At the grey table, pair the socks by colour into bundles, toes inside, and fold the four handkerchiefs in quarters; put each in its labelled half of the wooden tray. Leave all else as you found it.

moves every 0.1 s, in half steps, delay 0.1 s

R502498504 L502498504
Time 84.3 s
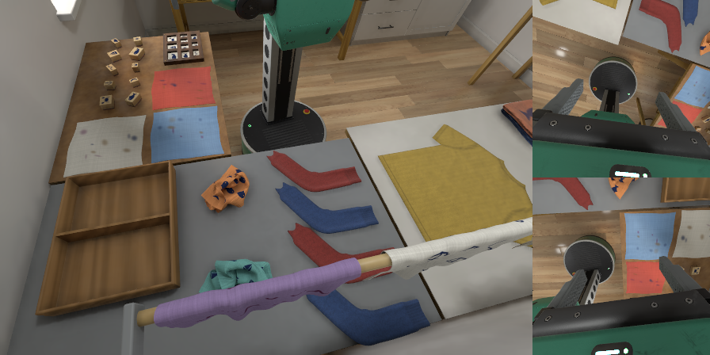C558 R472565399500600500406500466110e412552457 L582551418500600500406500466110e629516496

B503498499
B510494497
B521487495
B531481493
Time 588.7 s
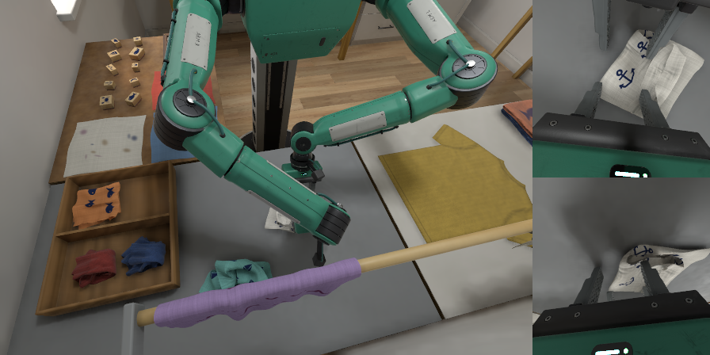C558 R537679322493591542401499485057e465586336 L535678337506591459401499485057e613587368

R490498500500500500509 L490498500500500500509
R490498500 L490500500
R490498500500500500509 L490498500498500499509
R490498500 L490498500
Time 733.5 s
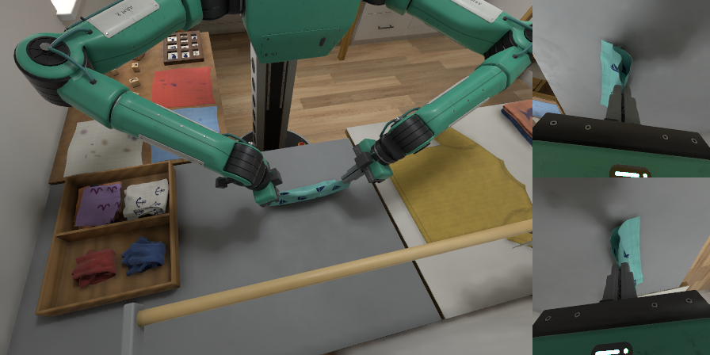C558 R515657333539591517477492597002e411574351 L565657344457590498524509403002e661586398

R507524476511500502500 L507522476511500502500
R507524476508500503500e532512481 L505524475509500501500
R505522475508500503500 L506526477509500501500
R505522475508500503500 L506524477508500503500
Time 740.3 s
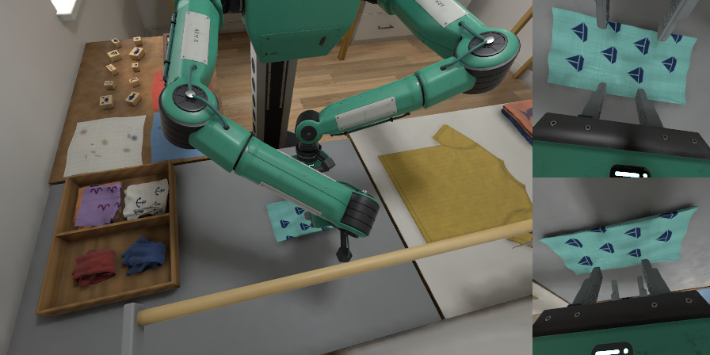C558 R544662321490590541403500476060e468584336 L539669338510591460403499476045e614575368

hold
R489492495500512500497 L510484500503492499500
R480486486500526500500 L521472498504482501500
R475484483500530500500 L524470497506480502500
R477486484498528499496e468490500 L524472497506480502500
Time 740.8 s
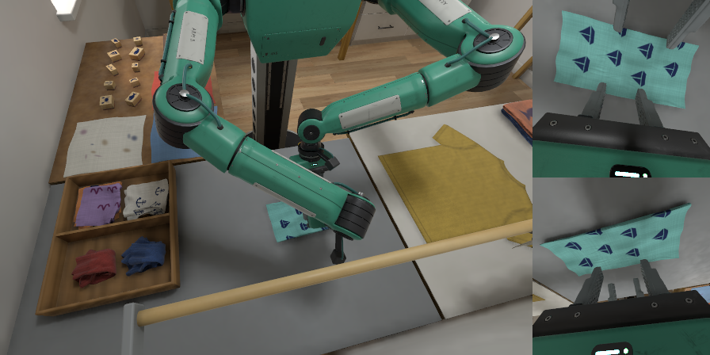C558 R543661320492590542401499483057e465584336 L541667338511591461404500472045e616573368

R479488485498528499500 L525476495506478502500
R481490489500528500500 L523482494508478503500
R481496492500526500500 L522490493509478504500
R483498493500526500496 L522494493509478504497
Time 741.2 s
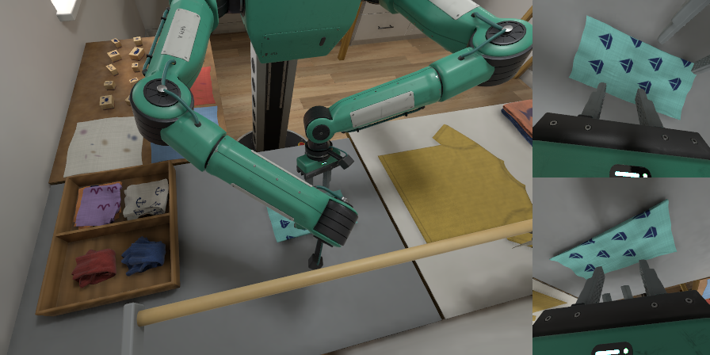C558 R537659316503591542400500508053e457582336 L547661337516594469411500455045e620571370

R482500495500526500500 L522496493508478506500
R482500495500526500500 L522498493510478507500
R482500495500526500500 L522498493512476508500
R483502496500526500497 L523496491510476510500
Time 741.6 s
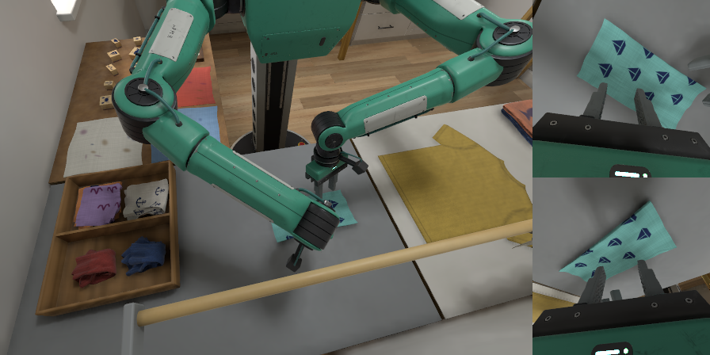C558 R533659313511591541404499528049e449582337 L552661335516596479420500440042e624572371

R483502496500526500500 L523498491510476510500
R485502497500526500500 L521498490512476511500
R485502497500526500500 L521498490511476512500
R483504496498524499500 L521498490511476512500
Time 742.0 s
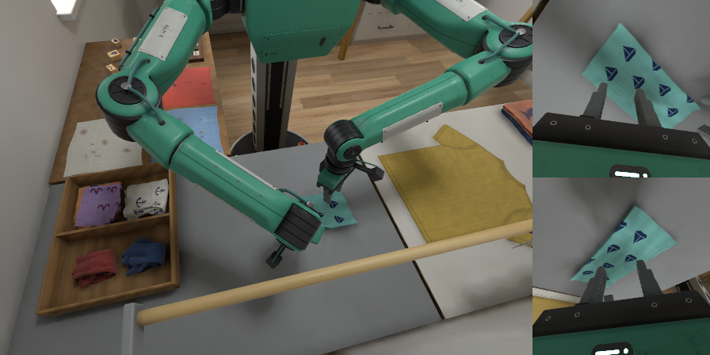C558 R530660312519590538411499546046e442582338 L556660333511599490433500426042e629575373

R485504497498524499500 L521498490511476512500
R487504498500524500497e482496505 L520498489508478513500
R490504500500524500500 L517498490507476515500e519512511
R489502498500524500500 L517498492508476513500
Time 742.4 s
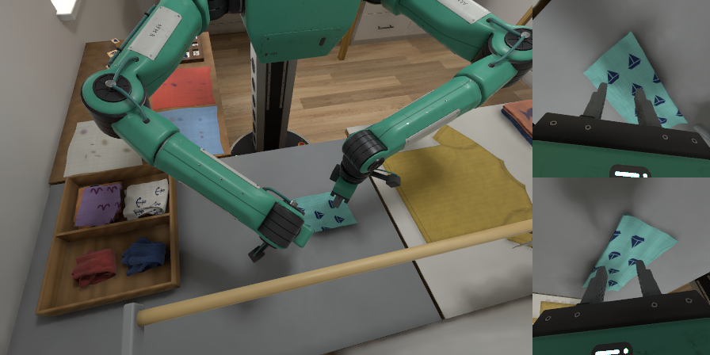C558 R526661311526590533422500562043e436582340 L561660330502600499448500415042e635578376

R490504500500522500500 L516498491507476515500
R493504500500522500500 L514500490507476515497
R493504500500522500500 L514500490505474513500
R494504501500524500497 L514500490504472515500
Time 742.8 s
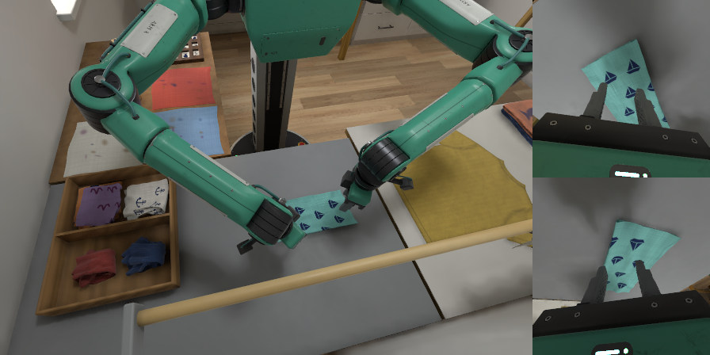C558 R524662310532590528434500575043e431581341 L564660327491599504465501406042e640580380

R494502501499526502500 L512502489506470516500
R494502501501524503500 L512504489506468516500
R494504501502524501500 L511506491503468517500
R494506501502524501500 L514510490503470517500
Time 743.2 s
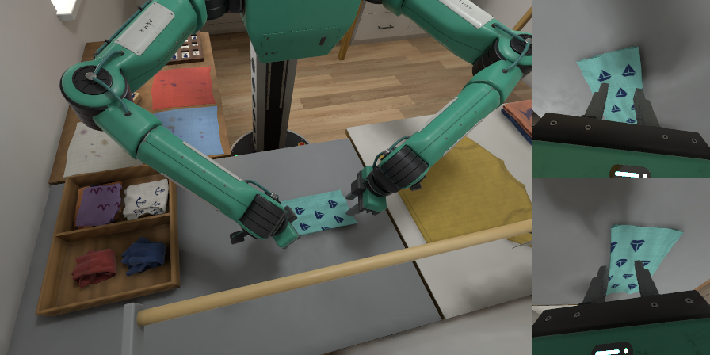C558 R523663310536591522450499586040e427581343 L567661325478597504487502401039e645584383

R494506501500524500500 L511510491502472518500
R494506501500522500500 L508512491500472517500
R496508502503518499500 L508514491500474514500
R497510501503516499500 L507514493499478512500
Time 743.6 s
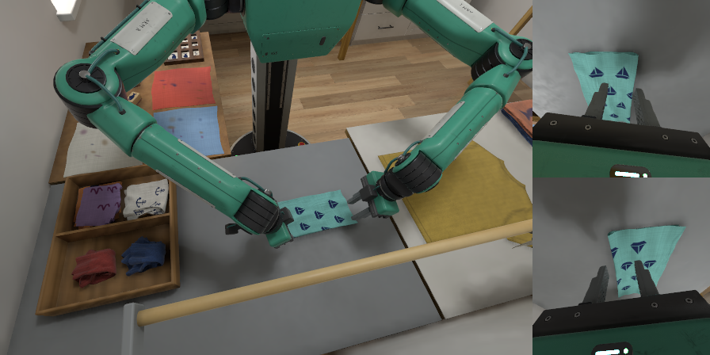C558 R521665309539591516466498594040e424581344 L569664322465594499510503400039e650589388

R497514501502512501500 L506516495500484510500
R499516502500508500500 L504522498500488507500
R499528502500506500500 L502532501
R498536503 L501538503499498502500
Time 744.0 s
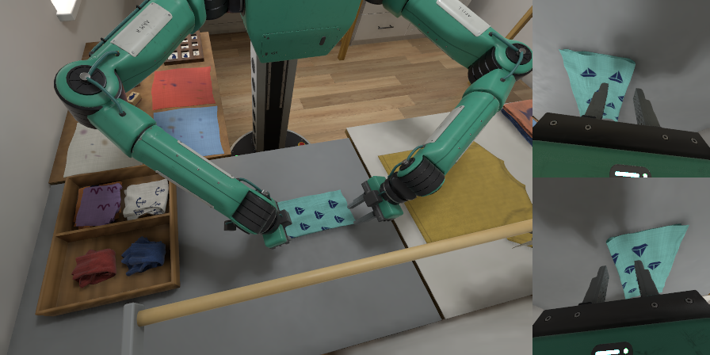C558 R521668309540591514475496597040e423582345 L571668321458591494523504403039e652594392

R499524502 L499526502
R499506502
R501498503
hold
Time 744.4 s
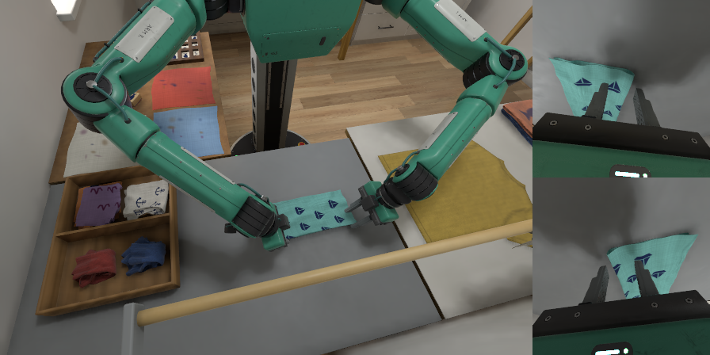C558 R521674309540591514477496597040e424585345 L571674320457590493524504403039e652597392

L501498503
hold
R501504503 L501504503
R501514503 L501514503e491504492
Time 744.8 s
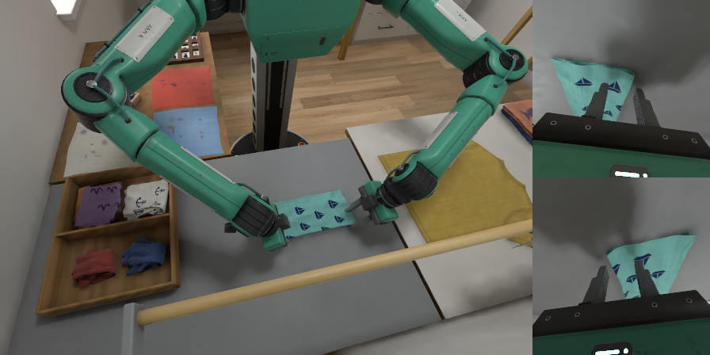C558 R521674309540591513477496597040e424585345 L571674321458590493524504403039e652597392

R499520502e509510497 L499522502
R500522500 L500522500
R502516501 L501518503
hold
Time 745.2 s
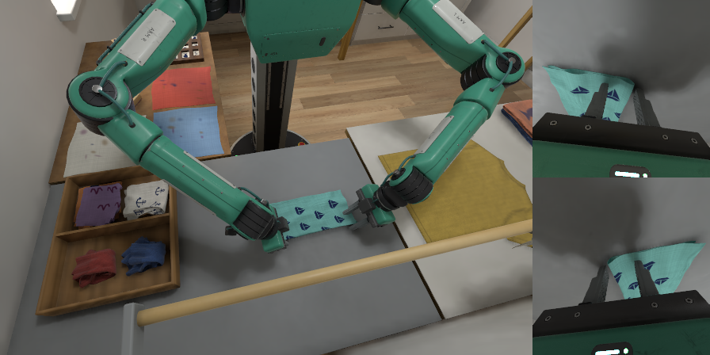C558 R521679309540591514477496597040e425586344 L571679320457590493524504403039e651598391

hold
hold
R499502504499500502494 L499504504501500498495
R498502506499500502490 L500504507501500498491
R498502506 L499504509
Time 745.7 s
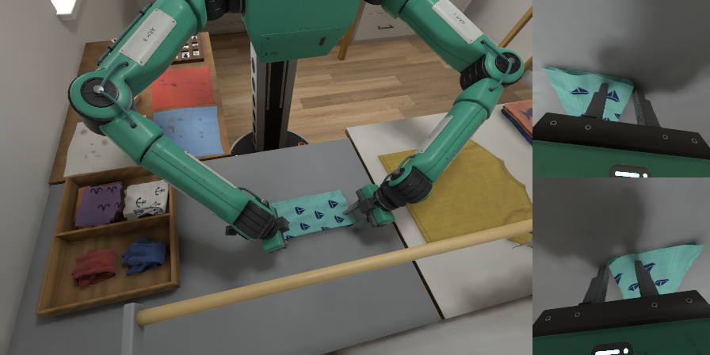C558 R521679309540591513477496597035e426587344 L571679320458590493524503403037e650598391

R498502506500500500495 L500502507500500500495
R499502509 L499502509
R499502509500500500496 L498502506500500500496
L500502507
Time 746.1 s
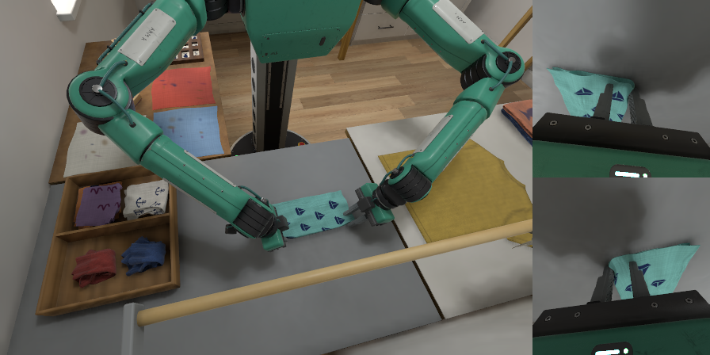C558 R521679310540591513477496597024e425587344 L570679322458590493524504403025e651598392

R498502506500500500495 L499502509500500500494
R499502509 L499502509
R499502509500500500496 L500502507500500500496
R497502508 L500502507
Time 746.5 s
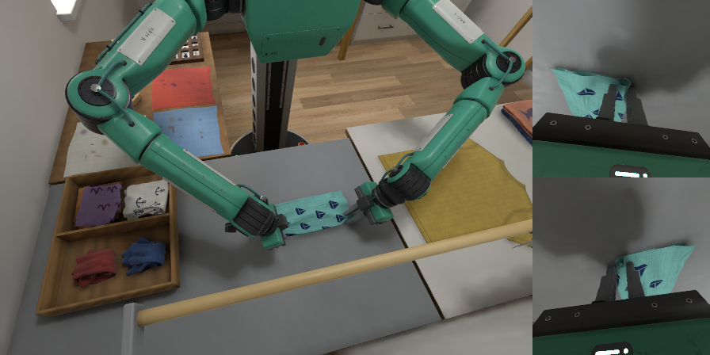C558 R520679311540591513477496597015e425587345 L570679323458590493524504403016e651598392

R498502506499500502497 L500502507501500498497
R497502508 L500502507
R497502508 L500502507
hold
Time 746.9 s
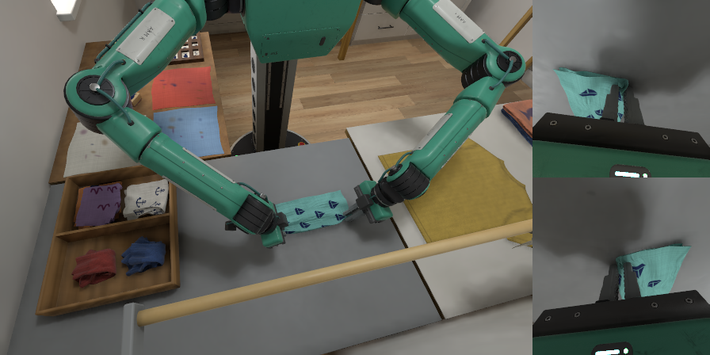C558 R520679312540591513477496597009e424586345 L570679324458590494524504403009e652598392

hold
R498500503500498500495 L501502503500500500495
hold
hold
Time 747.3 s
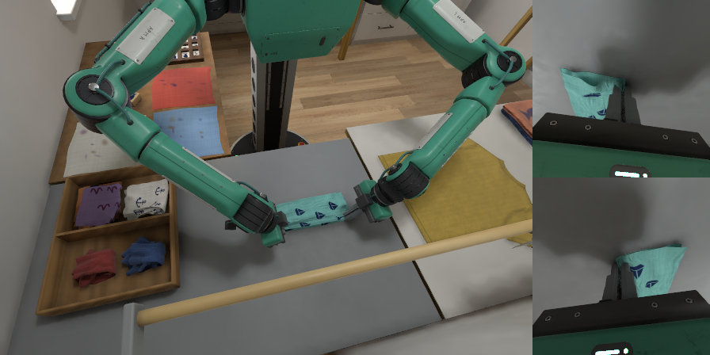C558 R520679313540591513476496597003e424586345 L570678324458590494524504403003e652598392

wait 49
L501502503
hold
hold
hold
R499500502
R499498502 L501500503
R499488502497500501500 L501488503497500498500
R499474502496502499500 L502474501494500498500
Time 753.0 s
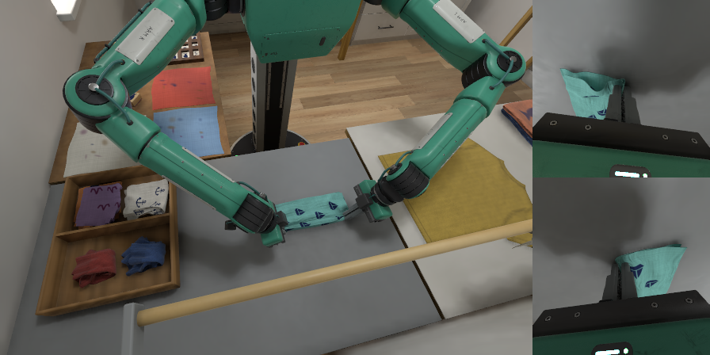C558 R520678313540591513476496597003e424586345 L570678324458590494524504403003e652598392

R499462502496500499500 L502462501
R501460503496500499500 L501460503496500499500
R499462504 L502462504
R499464504 L501464506
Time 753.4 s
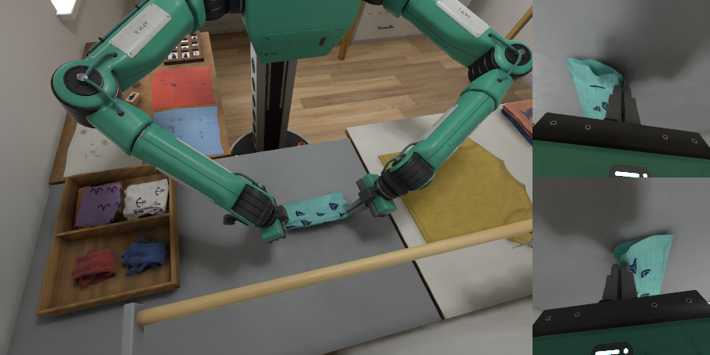C558 R520671313541591510477500597003e421583346 L570671324458590490524500403003e654594393

R499464504 L499464504
R498464506e498478499 L501462506
R498462506 L500462507
R498462506 L500464507
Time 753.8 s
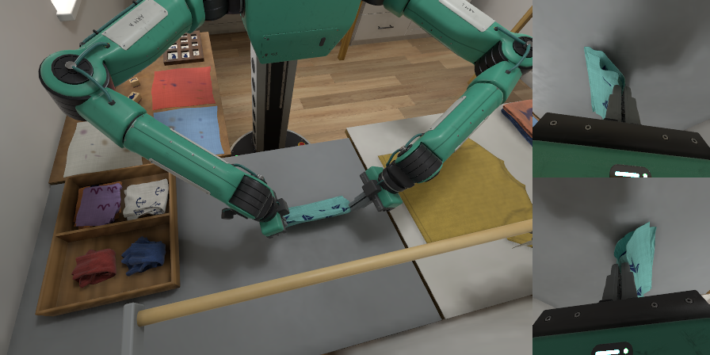C558 R520663314541591510477500597003e419578346 L570663325458590490524500403003e656591394

R498462506 L501462506
R499464509 L501462506
R500464507 L500464507
R499464504 L500464507e503480499
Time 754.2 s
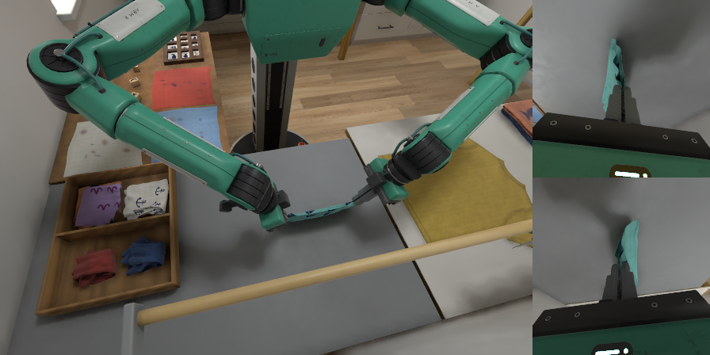C558 R519655315541591510477500597003e417574347 L569655326458590490524500403003e658587395

R499462504 L499464504e501480498
R499462502 L502464501e499484497
R501466496 L502464497e499486497
R502468489 L504466491e496488495
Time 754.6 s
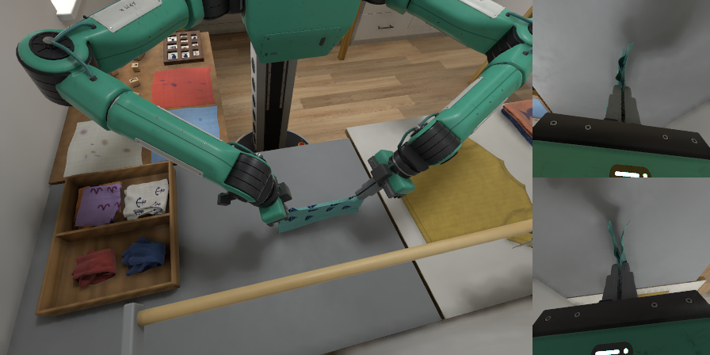C558 R519647315541591510477500597003e416570348 L569647326458590490524500403003e658582395

R503476492 L504476491e495492494
Le495494494
hold
R499498502
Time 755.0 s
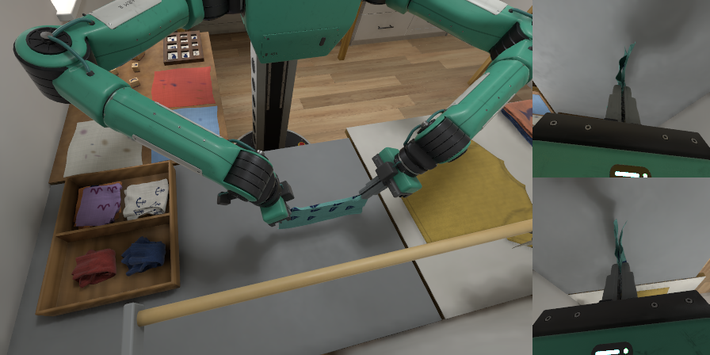C558 R520644313541591510477500597003e416569348 L570644325458590490524501403003e658580394

hold
hold
hold
hold
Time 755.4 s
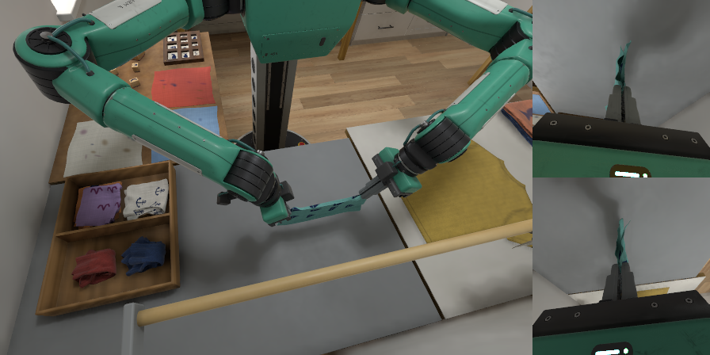C558 R520644313541591510477500597003e416569348 L570644325458590490524500403003e658580394

hold
hold
hold
hold
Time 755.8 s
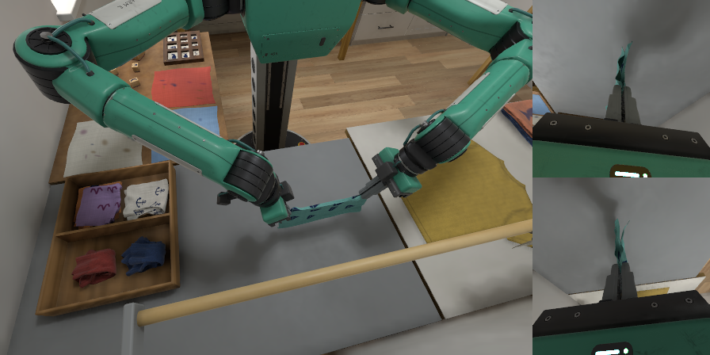C558 R520644313541591510477500597003e416569348 L570644325458590490524500403003e658580394

hold
hold
hold
hold
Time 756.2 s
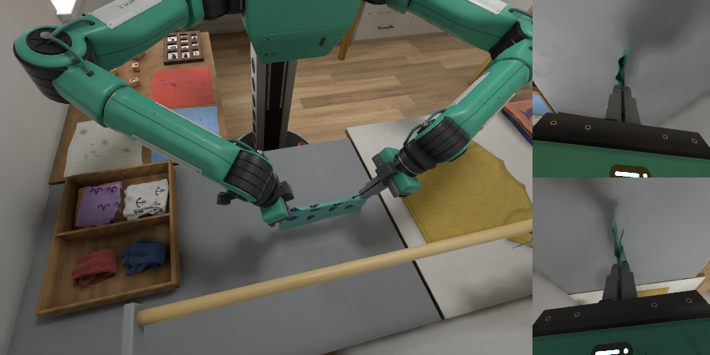C558 R520644313541591510477500597003e416569348 L570644325458590490524500403003e658580394

hold
hold
hold
hold
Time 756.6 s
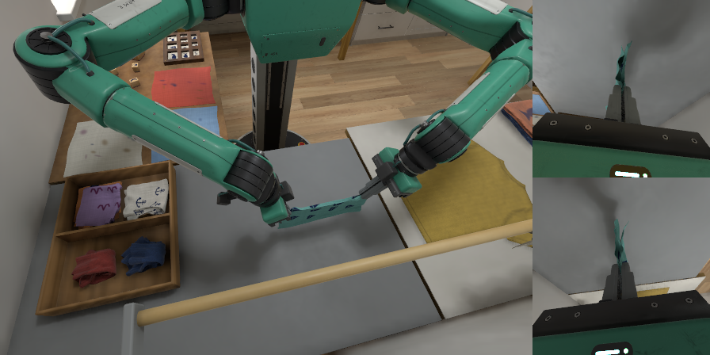C558 R520644313541591510477500597003e416569348 L570644325458590490524500403003e658580394

hold
R495496525502500501500 L496496524503500499500
R490492546504500501500 L490492546504500501500
R489490555504500501500 L489490555504500501500
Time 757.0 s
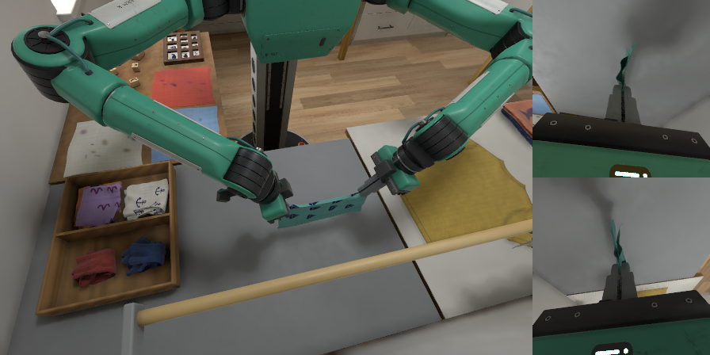C558 R519644317541591511477498597003e415568349 L569644328458590492524502403003e659580395

R489492555506500502500 L489492555504500501500
R490496554506500502500 L490496554506500502500
R490498554506500502500 L490498554506500502500
R489498555506500502500e489494509 L490498554506500502500
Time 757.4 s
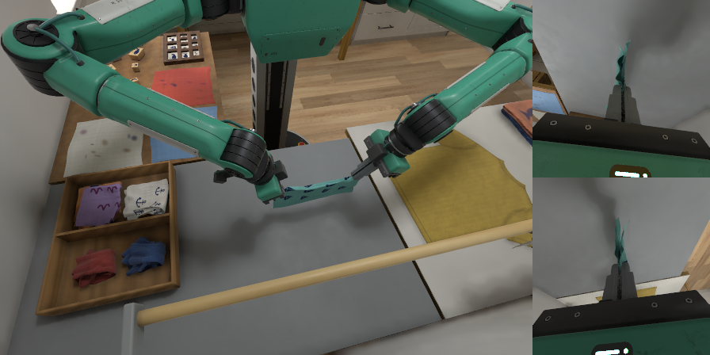C558 R516642327540591514477495597003e410568352 L567642338457590494524505403003e662579398

R489498555506500502500 L489498555507502500500
R489500555506500502500 L489498555507502500500
R487500554509498501500 L490500554508500503500
R489500555509498501500 L490500554508500503500
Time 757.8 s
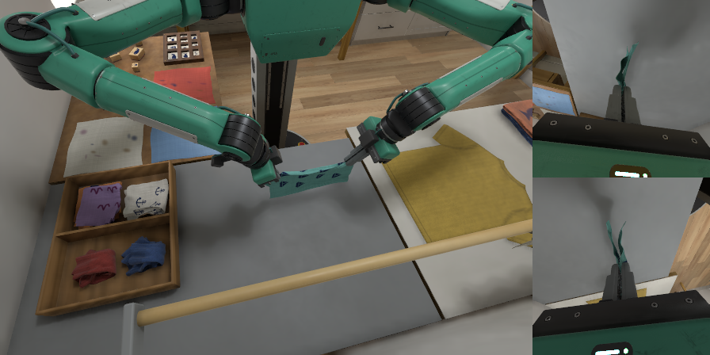C558 R513643340539590519477490597003e406567355 L563642351457590499523511403003e664579401

R490500554508500503500 L489500555509500501500e507500507
R490500554508500503500 L489500555509500501500e504500505
R490500554509500501500 L489500555509500501500e504500505
R489500555509500501500 L488500553509500501500
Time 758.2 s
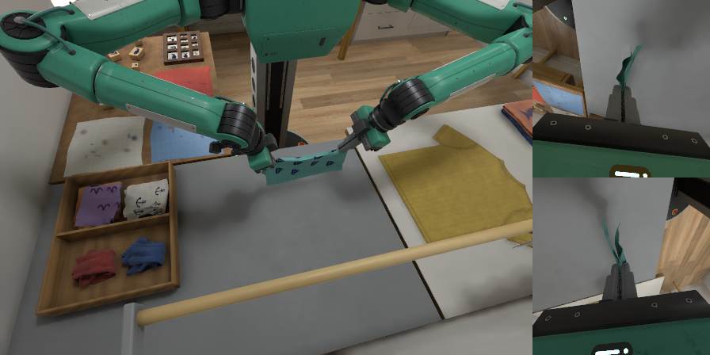C558 R511643352537589525477483596003e402568357 L561643363455589505524517404003e666580403

R489502555509500504500 L488500553508500503500
R489502555509500504500e491496506 L489502555508500503500
R490502554509500501500 L489502555511502502500
R490500554511500502500 L489502555511502502500
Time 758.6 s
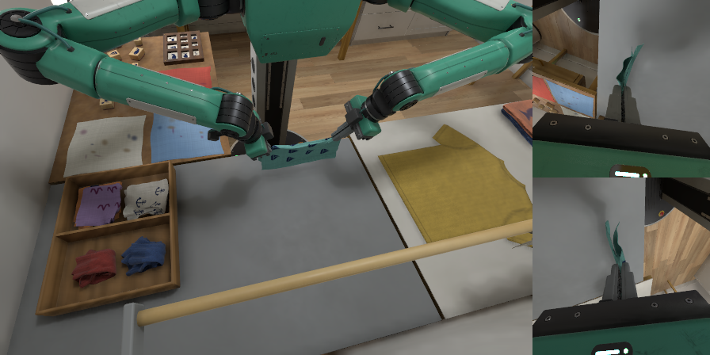C558 R508643363536588531478476595003e400568359 L558643375453588511523524406003e667581405

R489502555512500504500 L489502555511500502500
R488502557513500502500 L489502555512500504500
R488504557512500501500 L489504555512500504500
R489504555511500502500 L489504555512500501500e500506500
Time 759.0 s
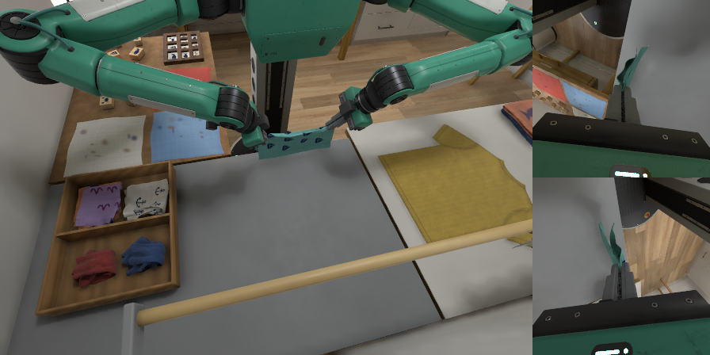C558 R505644374534586538478468592003e397570362 L555644385452586517522531408003e668583406

R488506553512500504500 L490504554512500501500e498506499
R489508551511498502500e499504502 L489508551511500502500e499512502
R490512549509498501500 L489512548509500504500e498518503
R491522545508500503500 L490522546508500503500e496522502
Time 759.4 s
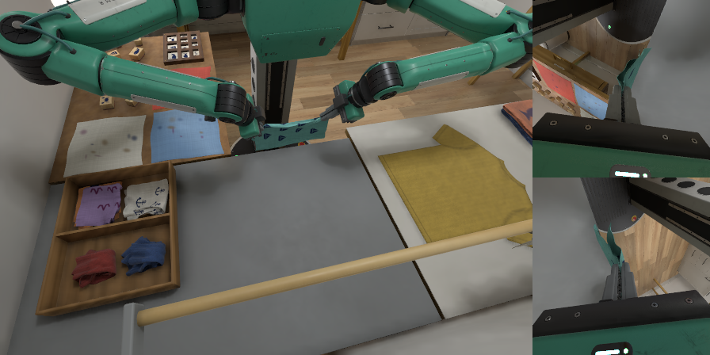C558 R502646387532583545478460589003e395571363 L552646398450583525522540411003e668585406

R492534540508500503500 L492534540506500502500
R495544525 L495544525504502501500
R497548508 L499548509
R500550500 L502550501
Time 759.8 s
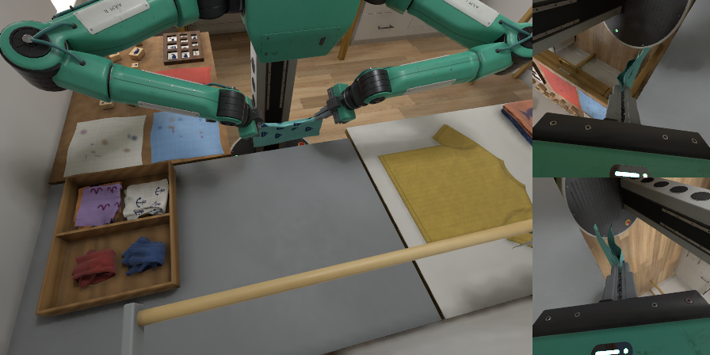C558 R500653393531581549479456587003e396576363 L550653404449581529521544413003e667591407

R501548496 L502550497
R504540481 L505540482
R508532464e520508482 L508532464
R510526454e524504480 L510526454e492500490
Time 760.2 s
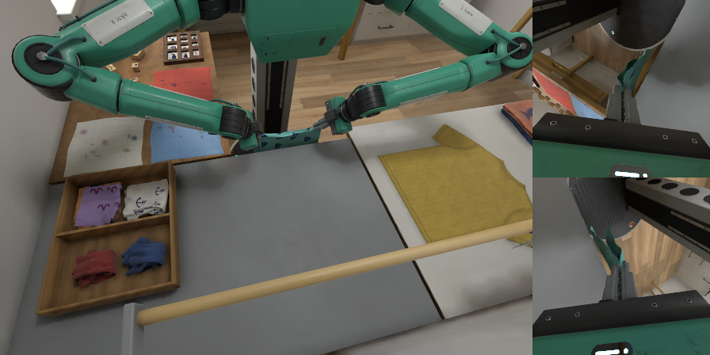C558 R501665390531581549479456587003e398581361 L551664401449581529521544413003e666597407

R511520452 L511520452
R511516452497500501500 L512516450
R511514452496500499500 L513514453497498501500
R510512451 L511512452496498499500
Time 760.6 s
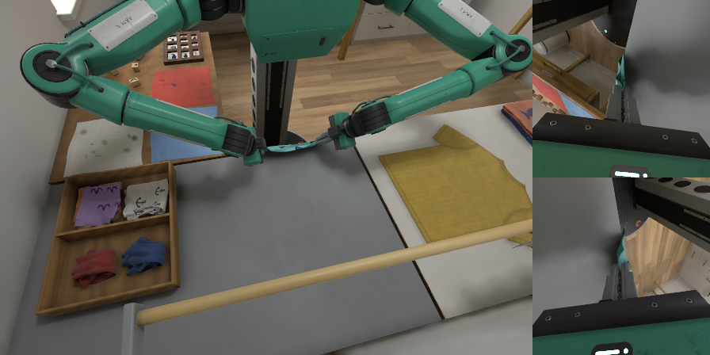C558 R503669380531582549479456587003e403582357 L553669391449581529521544413003e664597406

R510512451496500499500 L511512452494500498500
R511510449 L512510450
R511508449496500499500e520500485 L512510450496500499500
R512508450494500498500e520500485 L511510452496500499500
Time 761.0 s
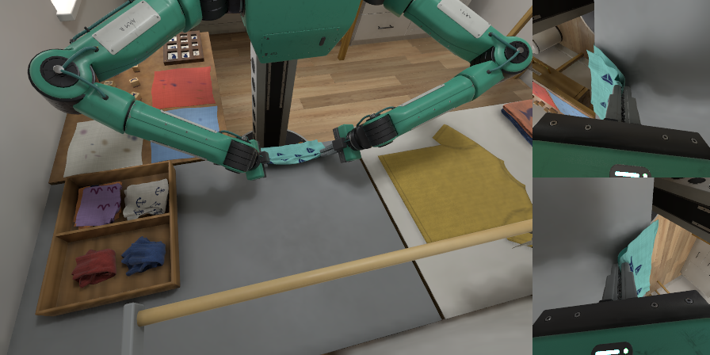C558 R506672369532582547478458588003e406583355 L556672380450582526521541412003e663598404

R512508450493500500500e520500485 L511508452494500498500
R510506451 L512506450
R510506451496500499500 L512504450496500499500
R510506451 L511506452496500499500
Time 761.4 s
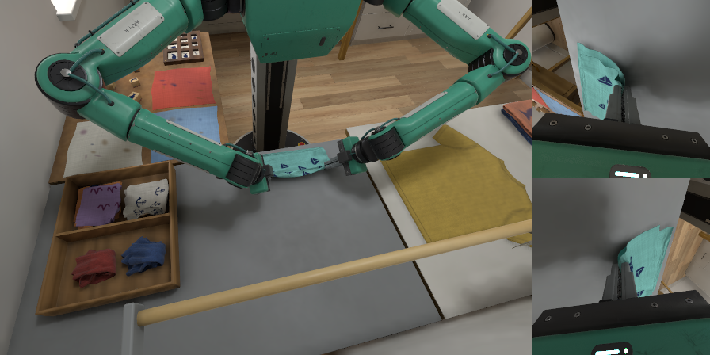C558 R509674356533584544478462590003e411583352 L559674367450584523522538410003e661598402

R511504449496500499500 L512504450
R511502449 L512502450498500499500e484496481
R512502450 L512502450497500498500
R511502449497500501500 L512502450
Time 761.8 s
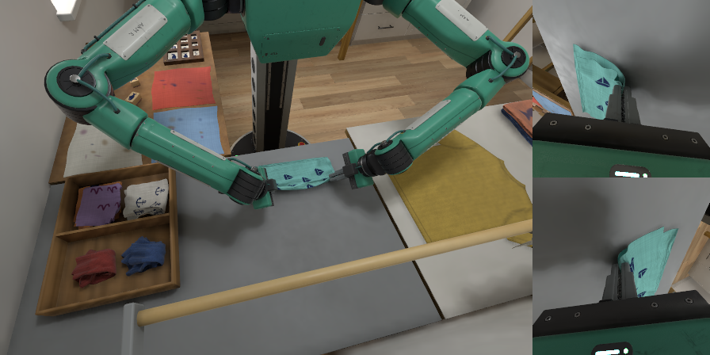C558 R512675346533585542478464591003e415585350 L562675357451584522522537410003e658598399

R510502451 L512502450
R511500452 L512502450
R510500454e526502487 L510500454
R506498470 L506498473
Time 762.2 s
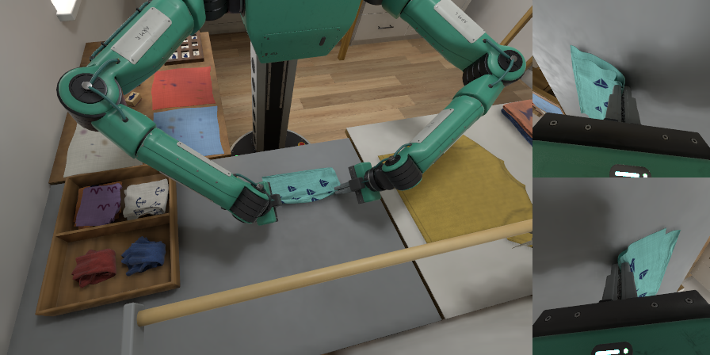C558 R515676333533585541478465591003e420587347 L565676344451585521522535409003e654599395

hold
hold
hold
hold
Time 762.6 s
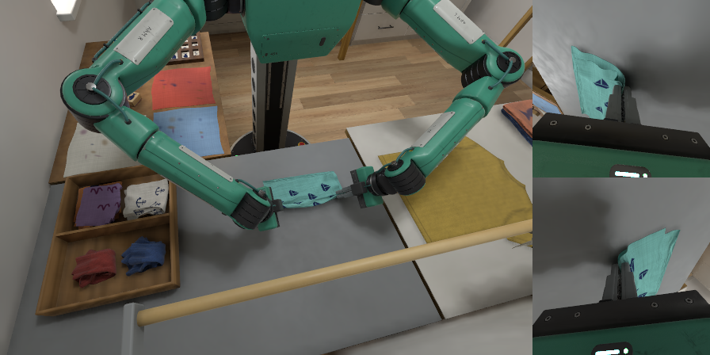C558 R515676330533585541478465591003e422586346 L566676342451585521522535409003e653599394

hold
R503498485498500499533 L503498485500500500533
R506496473 L506498473
R505496482 L505498479
R502498494
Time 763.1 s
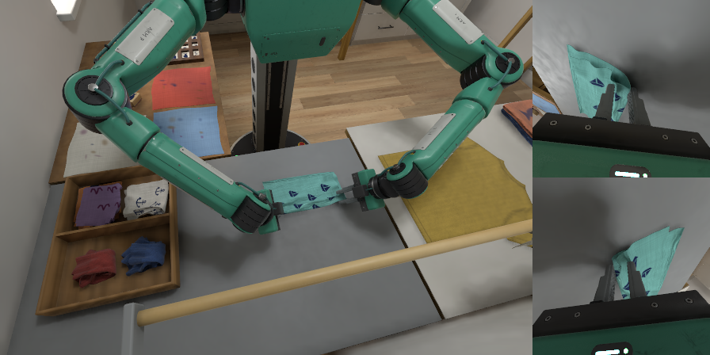C558 R516676327534585540477466591030e424587345 L566676339451585521522535409032e652599393

hold
hold
L501498503
hold
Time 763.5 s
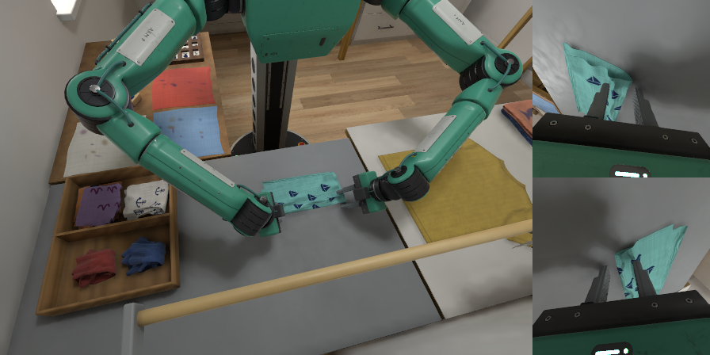C558 R516676326534585540478466591036e424587345 L567676338451585521522535409036e651600392

R500494500 L502494501
R497468491 L509468494
R494444484 L513444487
R497448491499500502500 L510450492497502498500
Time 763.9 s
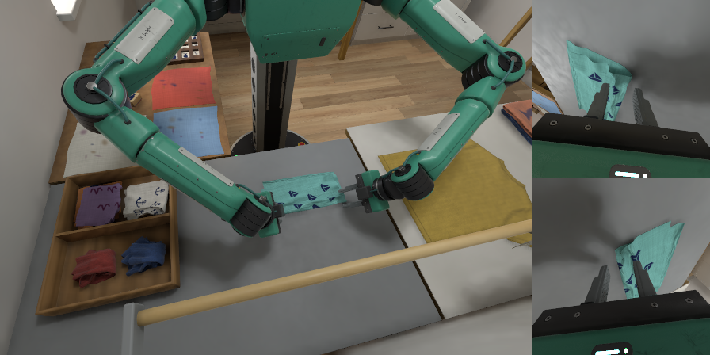C558 R516671324534585540478466591036e424586345 L568671336451585521522535409036e652598392

R501466498496498499500 L502468504495504497500
R502476501491494499500 L497476508495508494500
R502476501489490498500 L495478511492512490500
R502478504488488496500 L494480515489518488500
